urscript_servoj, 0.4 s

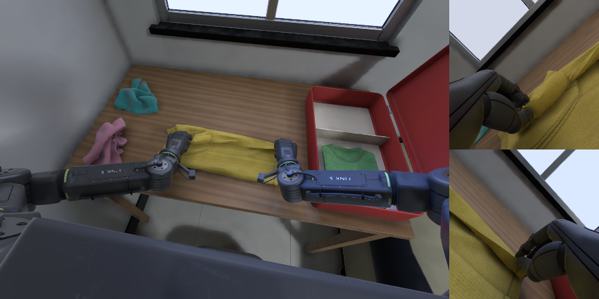R joints 61 37 -113 108 -21 -73 111, 509 -105 25, 50 0 -87, 86 8 50, 0, tips 13 43 100, 18 51 106, 2 48 105, -11 42 103, -23 44 92. L joints 28 57 -75 117 -32 -59 98, 477 205 34, 50 0 -86, -86 0 -50, 0, tips 14 -40 102, 18 -50 105, 4 -46 104, -10 -44 102, -23 -44 92. Torso joints 716. Base. Head 10 58. Camera 121 13 611, 52 9 -85, 17 -98 0
servoj([1.0729, 0.6502, -1.9702, 1.8850, -0.3636, -1.2720, 1.9336]) # right
rq_move(255) # right
set_thumb([0.013, 0.043, 0.100]) # right
set_index([0.018, 0.051, 0.106]) # right
set_middle([0.002, 0.048, 0.105]) # right
set_ring([-0.011, 0.042, 0.103]) # right
set_little([-0.023, 0.044, 0.092]) # right
servoj([0.4882, 0.9920, -1.3162, 2.0417, -0.5515, -1.0327, 1.7178]) # left
rq_move(255) # left
set_thumb([0.014, -0.040, 0.102]) # left
set_index([0.018, -0.050, 0.105]) # left
set_middle([0.004, -0.046, 0.104]) # left
set_ring([-0.010, -0.044, 0.102]) # left
set_little([-0.023, -0.044, 0.092]) # left
set_torso([0.716])
set_base([0.000, 0.000, 0.0000])
set_head([0.1741, 1.0130])

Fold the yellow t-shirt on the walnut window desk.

servoj([1.0674, 0.6529, -1.9747, 1.8981, -0.3718, -1.2845, 1.9252]) # right
set_thumb([0.018, 0.069, 0.082]) # right
set_index([0.017, 0.028, 0.095]) # right
set_middle([0.004, 0.037, 0.100]) # right
servoj([0.4816, 0.9968, -1.3169, 2.0446, -0.5617, -1.0311, 1.7259]) # left
set_thumb([0.015, -0.053, 0.095]) # left
set_index([0.017, -0.037, 0.100]) # left
set_middle([0.004, -0.043, 0.103]) # left
set_head([0.1718, 1.0122])
